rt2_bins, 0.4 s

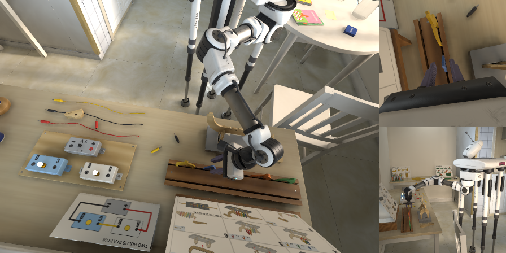R 668 -420 810, -23 -41 -88, -87 50 0, 32. Base. Camera 774 -615 1432, -41 25 -88, 38 92 8

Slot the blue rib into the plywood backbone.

0 128 128 126 128 128 128 254 128 128 128
